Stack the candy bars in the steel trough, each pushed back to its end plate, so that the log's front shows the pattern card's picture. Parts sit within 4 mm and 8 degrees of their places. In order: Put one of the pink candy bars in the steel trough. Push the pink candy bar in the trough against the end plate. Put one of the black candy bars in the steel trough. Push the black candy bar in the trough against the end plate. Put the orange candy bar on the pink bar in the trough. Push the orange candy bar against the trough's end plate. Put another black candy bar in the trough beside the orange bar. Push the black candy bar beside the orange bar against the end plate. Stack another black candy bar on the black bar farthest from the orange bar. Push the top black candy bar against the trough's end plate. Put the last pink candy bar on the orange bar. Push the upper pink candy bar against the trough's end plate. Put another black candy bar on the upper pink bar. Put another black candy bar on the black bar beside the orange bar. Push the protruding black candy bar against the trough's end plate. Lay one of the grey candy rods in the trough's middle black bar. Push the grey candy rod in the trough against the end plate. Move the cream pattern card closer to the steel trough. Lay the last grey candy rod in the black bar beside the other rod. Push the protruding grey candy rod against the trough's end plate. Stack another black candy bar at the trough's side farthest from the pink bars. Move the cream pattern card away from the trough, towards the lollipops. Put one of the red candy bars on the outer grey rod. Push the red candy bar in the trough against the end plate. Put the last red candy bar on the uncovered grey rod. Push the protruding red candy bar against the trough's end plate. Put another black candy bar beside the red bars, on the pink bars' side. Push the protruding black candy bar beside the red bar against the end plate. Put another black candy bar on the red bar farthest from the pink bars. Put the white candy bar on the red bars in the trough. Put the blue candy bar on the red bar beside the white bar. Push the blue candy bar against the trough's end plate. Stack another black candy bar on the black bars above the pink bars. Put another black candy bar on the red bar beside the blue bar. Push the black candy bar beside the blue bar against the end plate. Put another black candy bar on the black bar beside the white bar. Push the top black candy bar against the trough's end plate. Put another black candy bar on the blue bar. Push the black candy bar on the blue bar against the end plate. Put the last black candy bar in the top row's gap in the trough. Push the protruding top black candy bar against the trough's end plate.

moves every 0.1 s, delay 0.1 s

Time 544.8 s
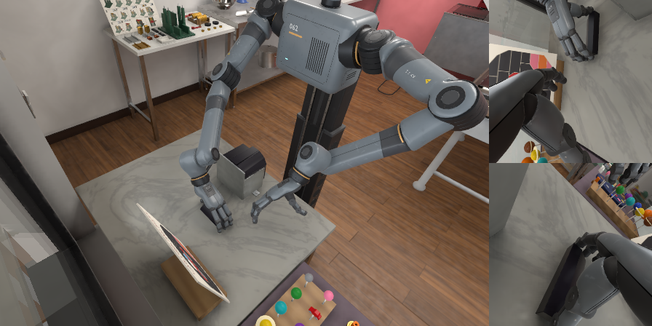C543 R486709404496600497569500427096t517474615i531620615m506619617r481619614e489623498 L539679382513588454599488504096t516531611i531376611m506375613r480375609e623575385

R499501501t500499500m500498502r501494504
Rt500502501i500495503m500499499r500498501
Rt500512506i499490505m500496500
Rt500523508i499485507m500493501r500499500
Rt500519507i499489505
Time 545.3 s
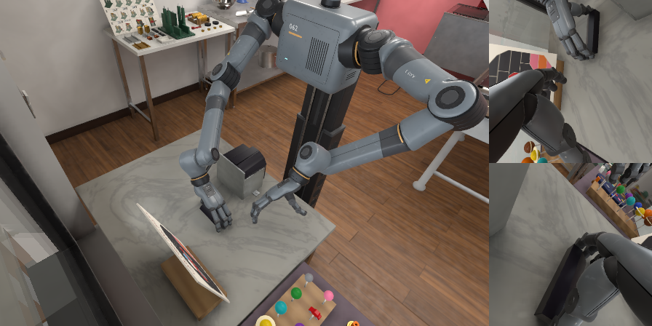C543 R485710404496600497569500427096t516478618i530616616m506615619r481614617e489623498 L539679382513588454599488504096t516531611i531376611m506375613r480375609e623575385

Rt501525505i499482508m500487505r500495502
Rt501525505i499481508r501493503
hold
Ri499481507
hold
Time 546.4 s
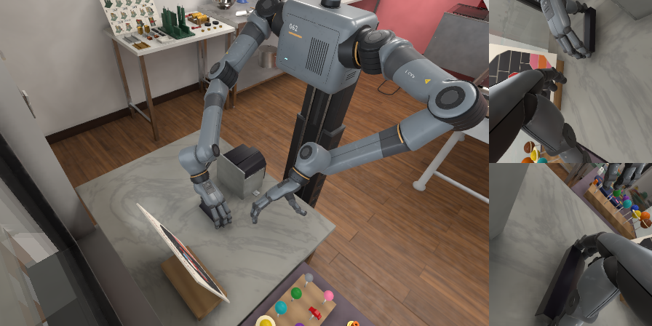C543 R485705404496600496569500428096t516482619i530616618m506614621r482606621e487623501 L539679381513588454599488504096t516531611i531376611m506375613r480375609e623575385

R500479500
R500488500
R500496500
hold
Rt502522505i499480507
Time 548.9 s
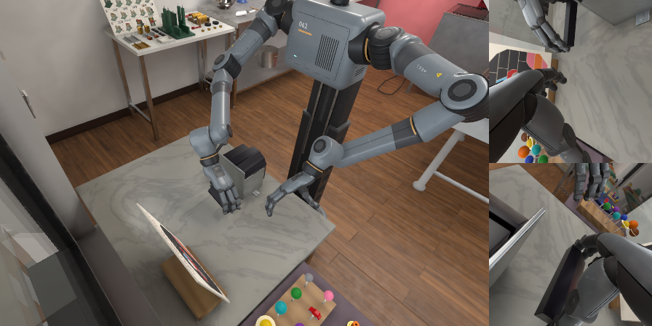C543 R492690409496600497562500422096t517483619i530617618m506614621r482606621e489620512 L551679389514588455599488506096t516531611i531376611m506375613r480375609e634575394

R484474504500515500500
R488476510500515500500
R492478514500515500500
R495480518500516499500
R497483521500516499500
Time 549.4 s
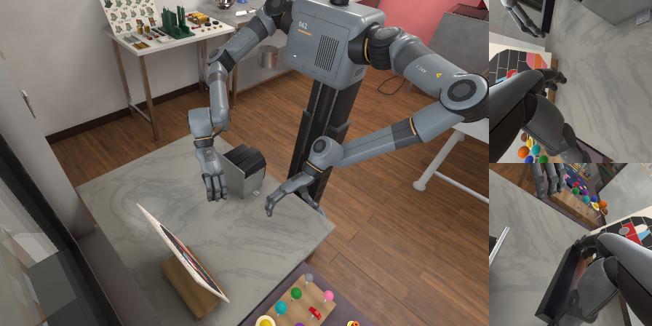C543 R484676413495600498538500407096t516483619i530617618m506614621r482606621e483619523 L550679389514588455599488506096t516531611i531376611m506375613r480375609e634575394

R499486524500516500500
R501487527500516500500
R505488531500517500500
R507490534500518500500
R510492536501518499500
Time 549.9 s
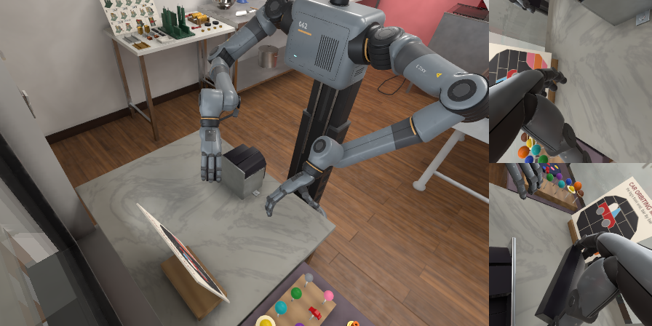C543 R484668427494600499507499400096t516483619i530617618m506614621r482606621e483624540 L550679389514588455599488506096t516531611i531376611m506375613r480375609e634575394

R512494535501518499500
R513496534501519500500
R515498533501519500500
R517500531501519500500
R519502528501518500500
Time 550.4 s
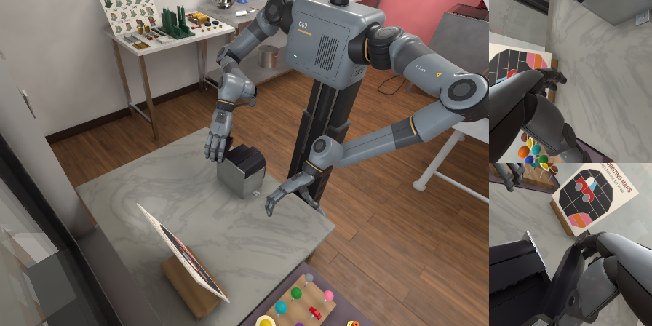C543 R490665446495600501471499404096t516483619i530617618m506614621r482606621e491630557 L550679389514588455599488506096t516531611i531376611m506375613r480375609e634575394

R521505524501518499500
R521508521501518499500
R522511516501517500500
R522512511501516500500e520512500
R520513508501514500500
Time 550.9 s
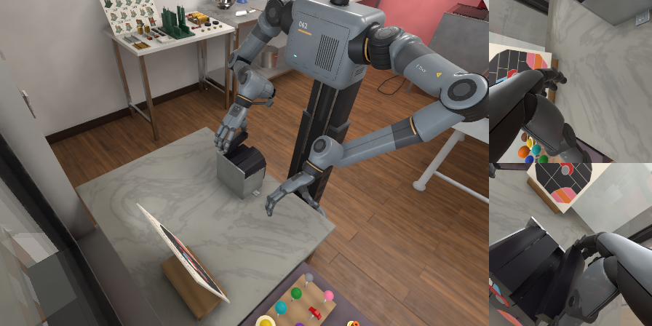C543 R501667459496600502440499420096t516483619i530617618m506614621r482606621e503638564 L551679389514588455599488506096t516531611i531376611m506375613r480375609e634575394

R516513505500511500500
R510508502500506500500
hold
hold
hold
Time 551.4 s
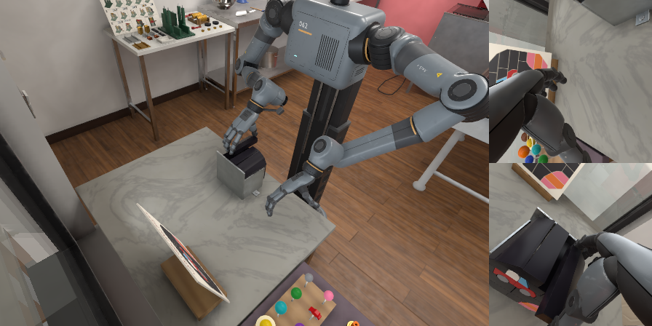C543 R509672461496600503427499432096t516483619i530617618m506614621r482606621e510642563 L551679389514588455599488506096t516531611i531376611m506375613r480375609e634574394

hold
R501504498499500500500
R503508496498499501500
R503508496t502523505i499480507m499489502
R502505496
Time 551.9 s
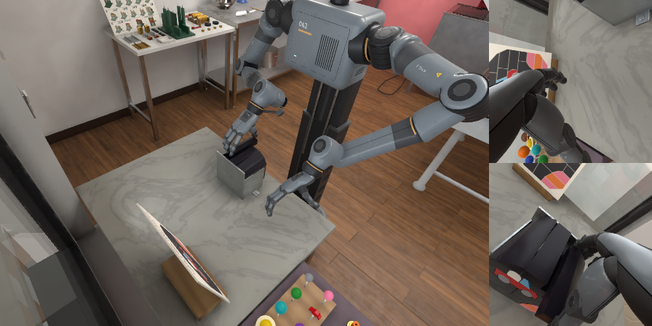C543 R509674460496600502428498431096t516483619i530617618m506614621r482606621e510642563 L551679389514588455599488506096t516531611i531376611m506375613r480375609e634574394

R500503497
R500502499
hold
Ri499481507m499489502
R500501500
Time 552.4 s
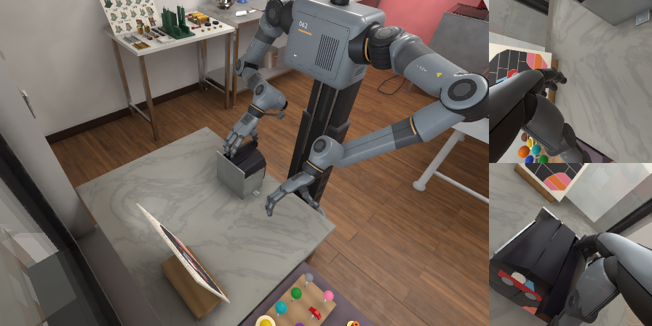C543 R509676459495600501428497431096t517483619i530617618m506614621r482606621e511642563 L551679389514588455599488506096t516531611i531376611m506375613r480375609e634574394

Ri499480507m499488502
R500500500500500500500i499479507m499488502
Ri499479507m499488502
Rt501523505i499480507m499488502
Ri499480507m499489503
R500499500500500500500i499480507m499489503
Ri499480507m499489503
R500500500t500523505i499480507m499488502
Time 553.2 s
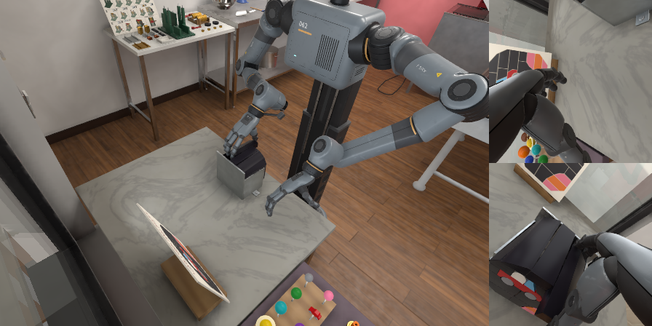C543 R509676459494600501428496431096t517483619i530617618m506614622r482606621e511642563 L551679389514588455599488506096t516531611i531376611m506375613r480375609e634574394

Ri499480507m499489502
Rt500522505i499481507m499489502
Rt500510503i500491504m500495501
R500501500501500499500t501500500i500500501m500500501
Rt501499499i500501499m500501499r500501500
Rt500498499i500500499m500501499r500502500
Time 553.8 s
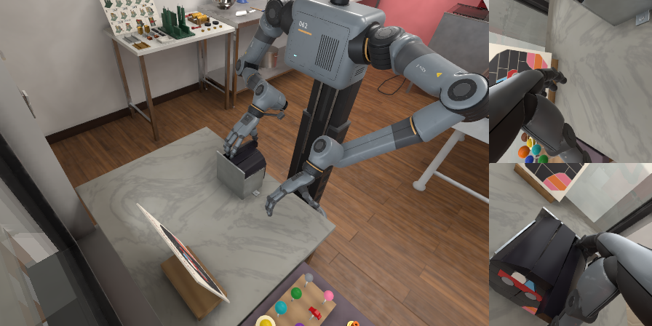C543 R509676459495600501428497431096t517482619i531620616m506616621r482606621e511642563 L551679389514588455599488506096t516531611i531376611m506375613r480375609e634574394

R500502500t500498499i500501498m500502498r500503499
Rt500497499i500499499m500503498r500504498
Rt500492497i501504494m500507494r499508495
Rt500491496i501505493m500505495r499511493
Rr499511493
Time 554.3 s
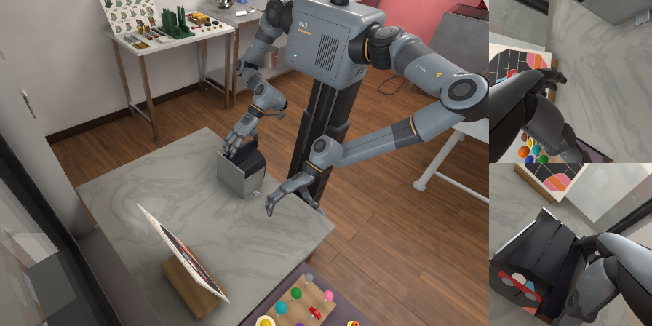C543 R509676459495600501428497431096t517475616i531622615m506621617r481613618e511642563 L551679389514588455599488506096t516531611i531376611m506375613r480375609e634574394

Rt500498499i500499499m500501499
Ri500497503
Ri500496504
hold
hold
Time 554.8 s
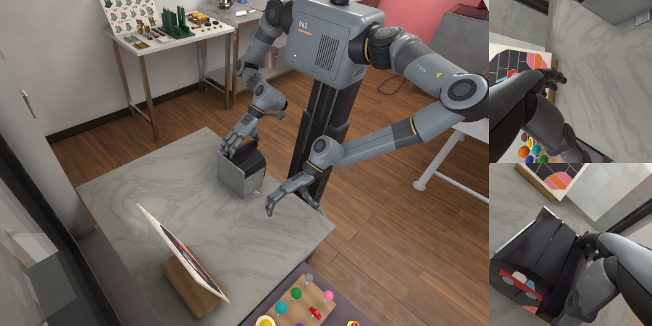C543 R509676459495600502428498431096t517471614i531622613m506623615r480622612e511642563 L551679389514588455599488506096t516531611i531376611m506375613r480375609e634574394

R500499499499500502500
R500498497496500504500
R497496494494500506500
R492494491492499508500
R489493489492500508500
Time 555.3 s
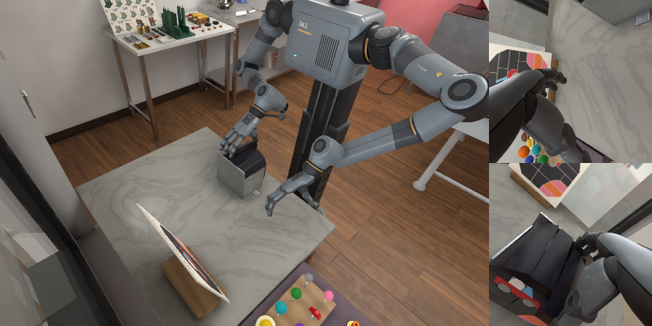C543 R508675457488599495429488431096t517471614i531621614m506623615r480622612e511642563 L551679389514588455599488506096t516531611i531376611m506375613r480375609e634574394

R489495490494500507500
R491496491495500505500
R493497493497500503500
R495499496498500502500
hold
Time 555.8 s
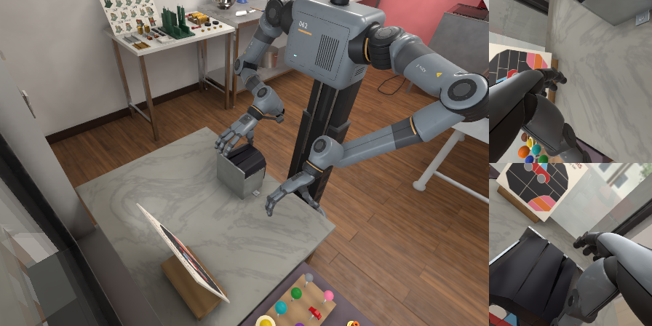C543 R503672452478597486431475433096t517469613i531621614m506623615r480622612e509641563 L551679389514588454599488506096t516531611i531376611m506375613r480375609e634574394

R500499501t500502501
R504498505
R507493506e500499504
R507486506e499499501
R505487505
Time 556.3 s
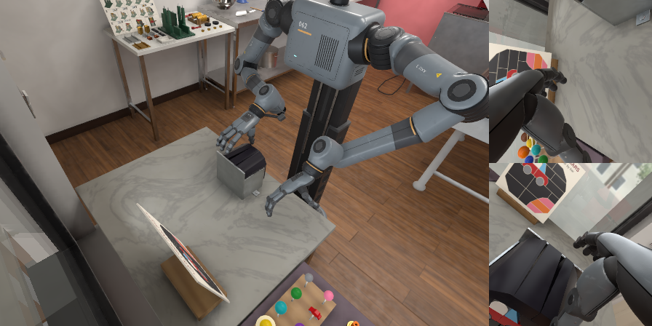C543 R505670454478596485431473433096t517471614i531621614m506623615r480622612e509641564 L550679389514588455599488506096t516531611i531376611m506375613r480375609e634574394

hold
R500499500
hold
hold
hold
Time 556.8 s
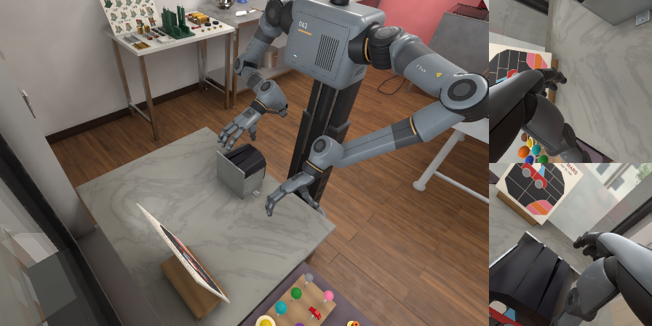C543 R506667455478596485431474433096t517471614i531621614m506623615r480622612e509641564 L550679389514588455599488506096t516531611i531376611m506375613r480375609e634574394

hold
Rt500502501i500498502m500498501r500498501
Rt500507504i499493506m500495504r502478505
Rt500512506i499490507m500489507r506435492
Rt500514506i499489506m500487508r506425466
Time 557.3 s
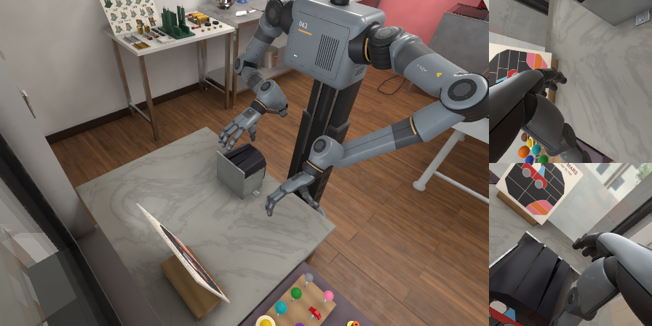C543 R506667455478596485431474433096t517475616i530618617m506620617r482609616e509641564 L551679389514588455599488506096t516531611i531376611m506375613r480375609e634574394

Rt500510504i499490504m500489506r504446454
Ri499494503r501479466
Rt500502501r500496486
Ri500499501r500499494
Rr500500495
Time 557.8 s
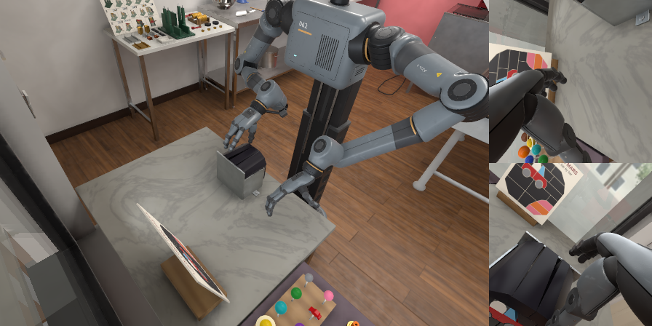C543 R506667455478596485431474433096t517487622i529607623m506607624r487541572e509641564 L551679389514588455599488506096t516531611i531376611m506375613r480375609e634574394

Rr500500496
hold
R505499498501500499500 L501502499501498501500
R515496495503500496500 L503507498502495503500
R524495490505500494500 L504511497504492505500
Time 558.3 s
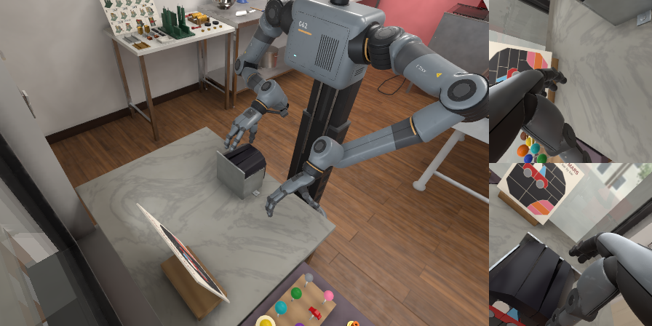C543 R507667454479597486430475433096t517487622i529606623m506607624r487541567e510641563 L551680389514589456599489508096t516531611i531376611m506375613r480375609e634575394

R530495483505500493500 L506514496505489507500
R533497480505501492500e515510464 L507514496505487508500
R535498479505501492500e517508462 L507514497505487509500
R532499480505500492500e518505466 L505513498504488508500
R527502483505500492500 L505512499503489507500
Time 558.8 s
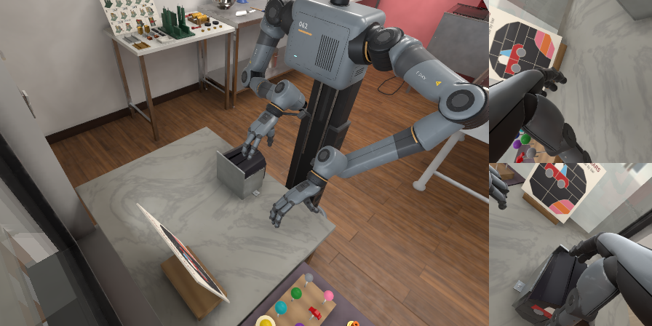C543 R525665445493600496427492432096t517487622i529606623m506607624r487541567e518647547 L554687388509594467595501530096t516531611i531376611m506375613r480375609e637581395

R518503488504500495500 L504509499502493505500
R508501495 L502504500501497502500
R501500500500500499500 L500501500
R499500501
hold
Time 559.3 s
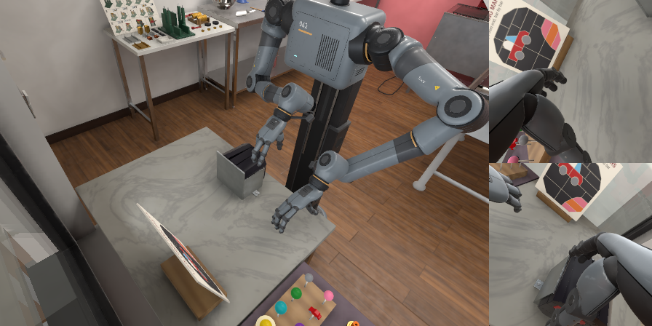C543 R532666441500600501427500432096t517487622i529606623m506607624r487541567e523648538 L555691387507595470592506539096t516531611i531376611m506375613r480375609e638584396

hold
hold
hold
hold
hold
hold
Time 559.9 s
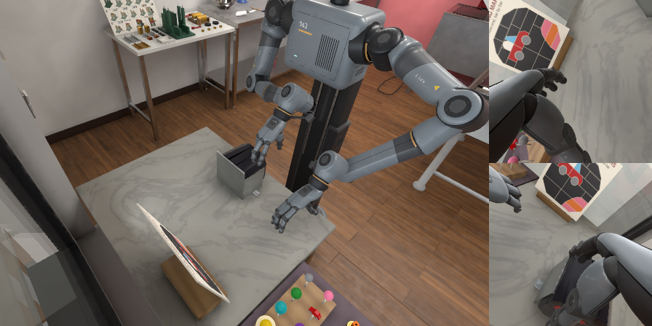C543 R532666441500600500427500432096t517487622i529606623m506607624r487541567e523648538 L555691387507595470592505539096t516531611i531376611m506375613r480375609e638584396

hold
hold
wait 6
R500506501
R500511501
R499513501499499500500
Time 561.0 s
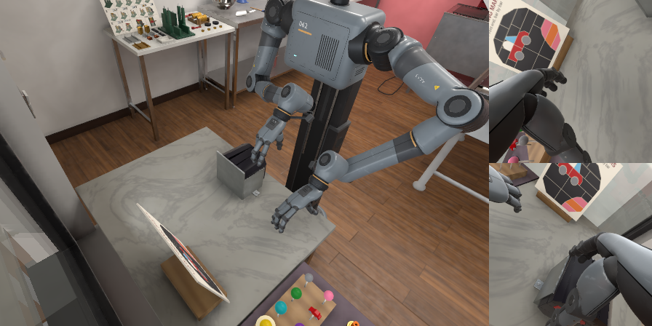C543 R532667441500600500427500432096t517487622i529606623m506607624r487541567e523648539 L555691387507595470592505539096t516531611i531376611m506375613r480375609e638584396

R500512501
R500510501
R500507501
R498504501
R497501503
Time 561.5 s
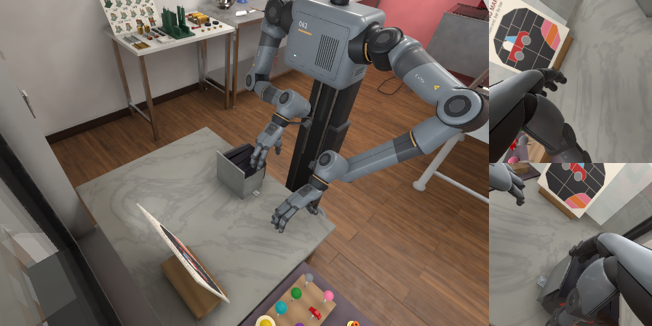C543 R532673441500600500428500431096t517487622i529606623m506607624r487541567e523648542 L555691387507595470592505539096t516531611i531376611m506375613r480375609e638584396

R497500504
R497500503
hold
hold
hold
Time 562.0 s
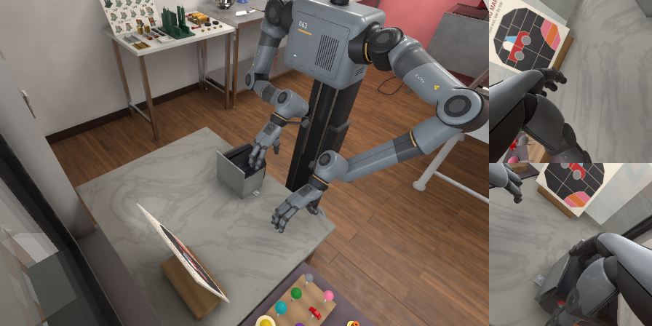C543 R530673443500600499428499431096t517487622i529606623m506607624r487541567e522648543 L555691387507595470592505539096t516531611i531376611m506375613r480375609e638584396

hold
hold
R500499501
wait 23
R499500501501501500500
R498500502
R499500502
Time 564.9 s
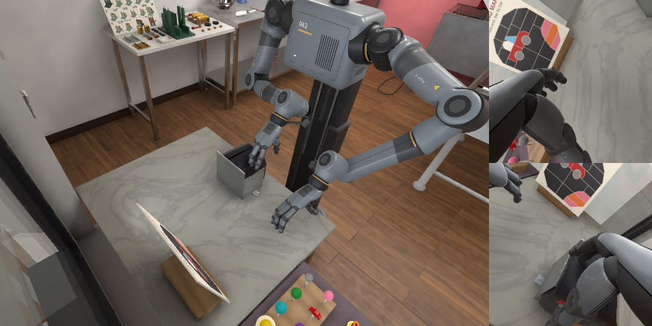C543 R530673443500600500427500431096t517487622i529606623m506607624r487541567e523648543 L555691387507595470592505539096t516531611i531376611m506375613r480375609e638584396

hold
hold
hold
hold
hold
Rm500500501
hold
hold
hold
hold
Rm500499500
hold
hold
hold
hold
hold
Rm500499500
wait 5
Rm500499500
hold
hold
hold
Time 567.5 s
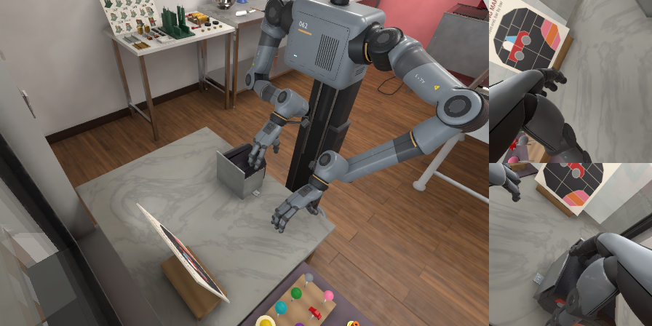C543 R530673443500600500427500432096t517487622i529606623m506607624r487541567e523648543 L555691387507595470592505539096t516531611i531376611m506375613r480375609e638584396

hold
hold
hold
hold
R499501501500500499500
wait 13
Rm500499501
hold
hold
hold
hold
hold
hold
Rm500499500
hold
hold
hold
hold
hold
hold
hold
hold
hold
R502501497
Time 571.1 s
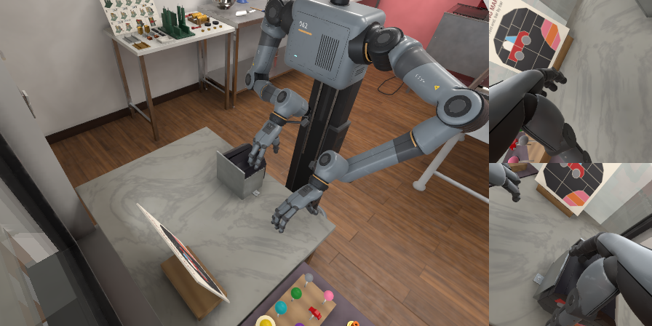C543 R530673443500600500427500431096t517487622i529606623m506607625r487541567e522648544 L555691387507595470592505539096t516531611i531376611m506375613r480375609e638584396

R505501494
R505500494
R503497497
R501494499m500501500
R500490500
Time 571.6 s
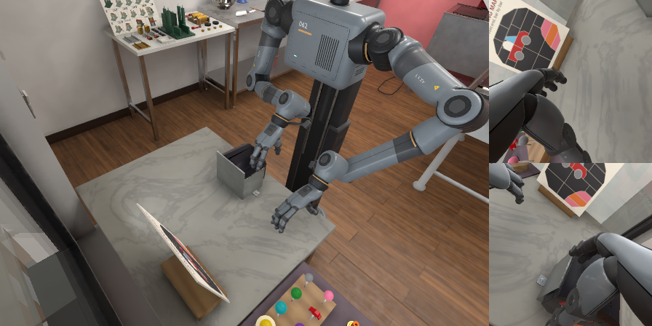C543 R531673442500600500427501432096t517487622i529606623m506606625r487541567e524648541 L555691387507595470592505539096t516531611i531376611m506375613r480375609e638584396

R500485500e497499494
R500482500
R500488500
R500496500
hold
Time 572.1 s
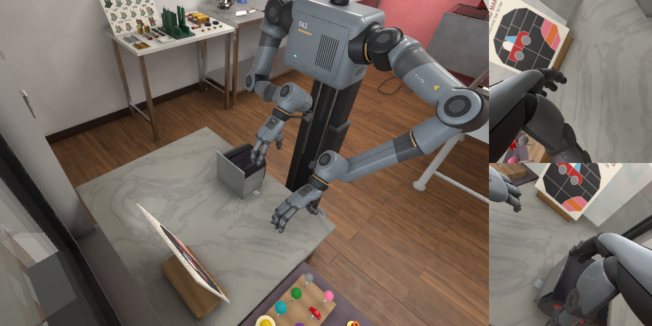C543 R532666441501600500427501432096t517487622i529606623m506607625r487541567e523648539 L555691387507595470592505539096t516531611i531376611m506375613r480375609e638584396

hold
hold
R500500500
hold
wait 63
R493499508t500503501i500497501m500496500
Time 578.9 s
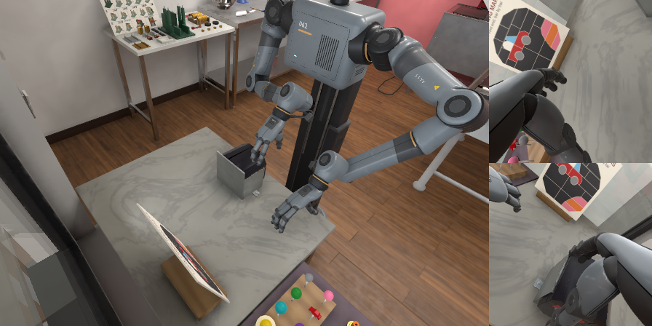C543 R532666441500600500427501432096t517487622i529606623m506607625r487541567e523648539 L555691387507595470592505539096t516531611i531376611m506375613r480375609e638584396

R485498517
R478497523m500497500
R472497525
R465498526e484494532
R460499526e483491534
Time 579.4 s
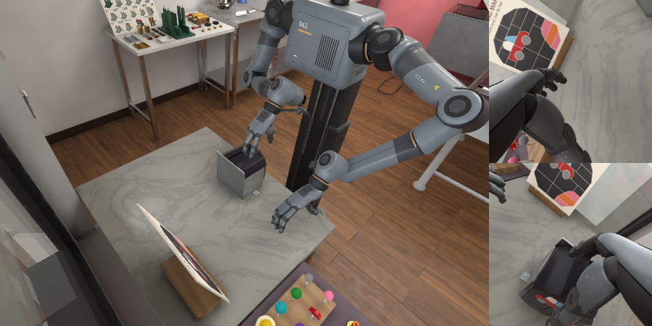C543 R522665450501600500427501432096t517490623i529604624m506604625r487541567e519647549 L555691387507595470592505539096t516531611i531376611m506375613r480375609e638584396

R460500525e486490533
R464502523e489489531
R471504520500500501500
R477504516
R487502509
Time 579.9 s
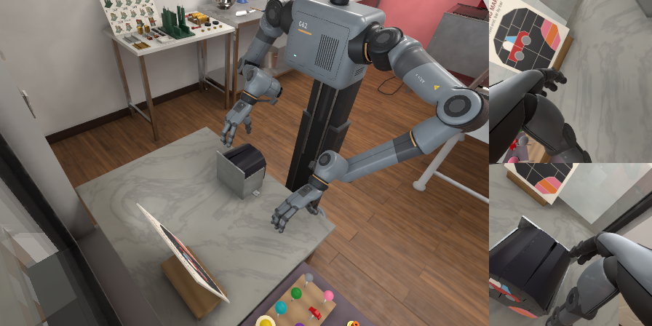C543 R502665464500600500427500431096t517490623i529603624m506604625r487541567e512641567 L555691387507595470592505539096t516531611i531376611m506375613r480375609e638584396

hold
hold
hold
hold
hold
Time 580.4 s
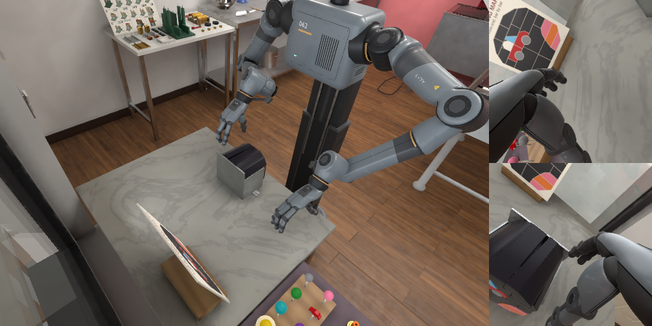C543 R499666466500600500427500431096t517490623i529603624m506604625r487541567e512640570 L555691387507595470592505539096t516531611i531376611m506375613r480375609e638584396

hold
R500507501
R500513501
R499514501
R499513501
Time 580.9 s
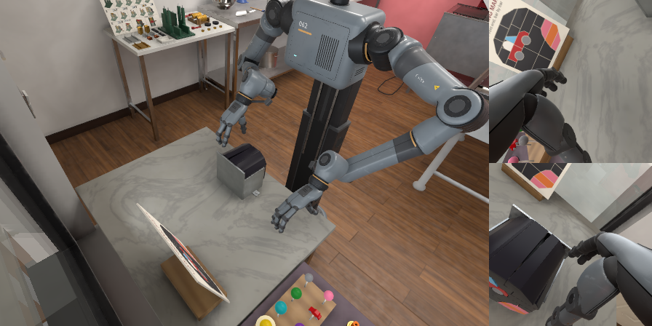C543 R499669466500600500427500431096t517490623i529603624m506604625r487541567e512640571 L555691387507595470592505539096t516531611i531376611m506375613r480375609e638584396

R500511501
R501508500
R502504498
R503501496499501500500
R503500496
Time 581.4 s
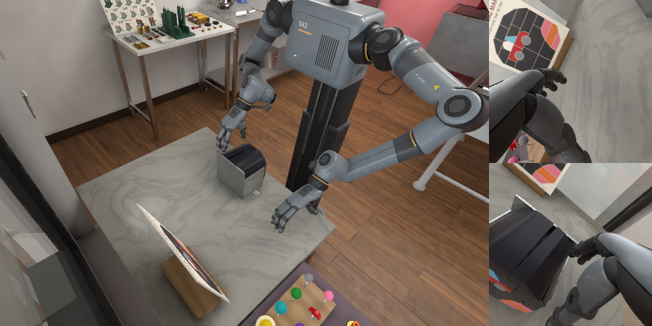C543 R499674466500600500427500431096t517490623i529603624m506604625r487541567e514640572 L555691387507595470592505539096t516531611i531376611m506375613r480375609e638584396

R503500497500500500500
hold
hold
hold
R500499500
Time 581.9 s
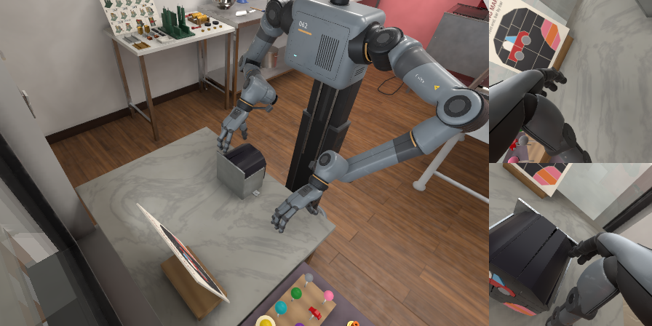C543 R500674465500600500427500432096t517490623i529604624m506604625r487541567e514641570 L555691387507595470592505539096t516531611i531376611m506375613r480375609e638584396

R501499499500499499500
hold
hold
hold
R497500503500500501500
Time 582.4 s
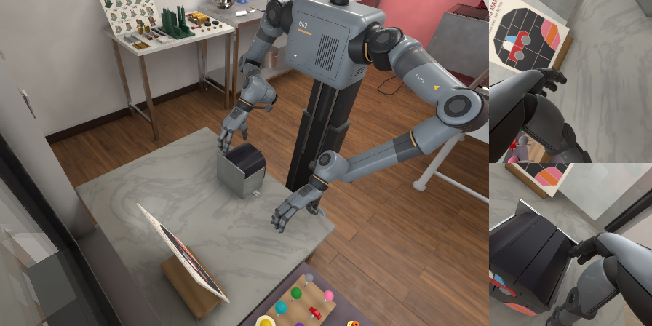C543 R501674464501600500427500431096t517490623i529603624m506604625r487541567e514641570 L555691387507595470592505539096t516531611i531376611m506375613r480375609e638584396

R495499505
R496499505
R498498503
R499494501
R499489500
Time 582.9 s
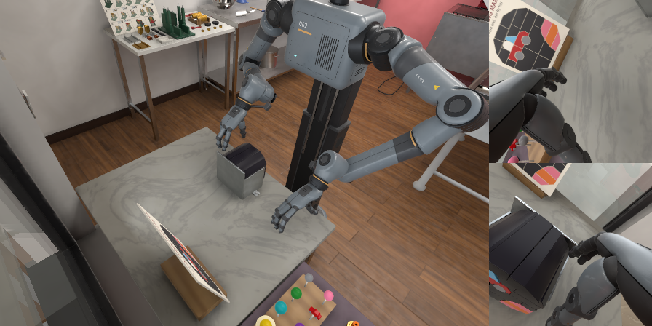C543 R499673466500600500427500431096t517490623i529603624m506604625r487541567e514640572 L555691387507595470592505539096t516531611i531376611m506375613r480375609e638584396

R500485500e494499496
R501483500
R500489500
hold
hold
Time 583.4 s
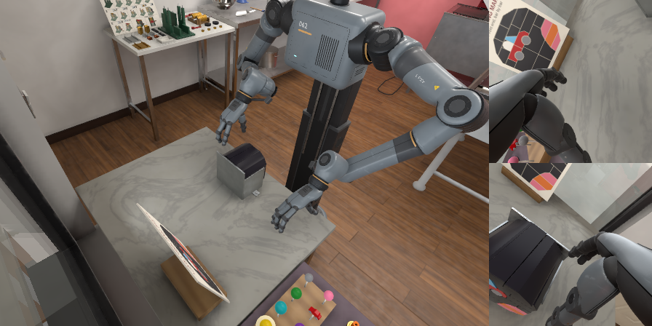C543 R499666466500600500427500431096t517490623i529603624m506604625r487541567e512640571 L555691387507595470592505539096t516531611i531376611m506375613r480375609e638584396

hold
R503495497498500503500t500502501i500498501m500498500
R506490495495500506500
R505494499492501508500
R503503505491501509500
R501511511491500510500
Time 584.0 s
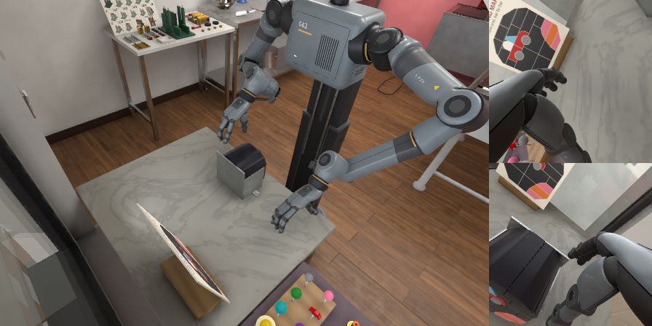C543 R500664465492599493427489432093t517492623i529601625m506602625r487541567e513640572 L555691387507595470592505539096t516531611i531376611m506375613r480375609e638584396

R501515516491500510500
R503517519491500510500e510485533
R507518520492500509500e510484530
R511518520493500507500
R516516521494500506500
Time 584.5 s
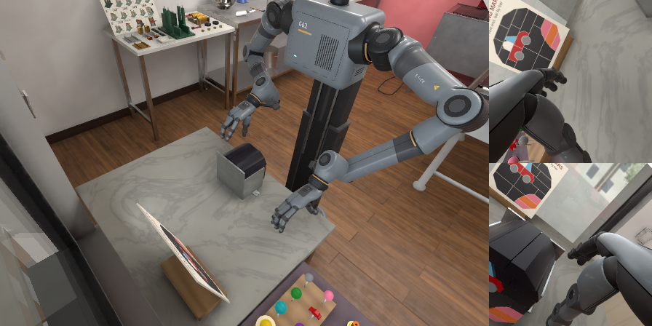C543 R501671473474594477432465436092t517492623i528600625m506602625r487541567e519633588 L555691387507595470592505539096t516531611i531376611m506375613r480375609e638584396

R526512521496500504500
R537509518497500503500
R543505508e520503503
R543501496500500500500e520511493
R536500488
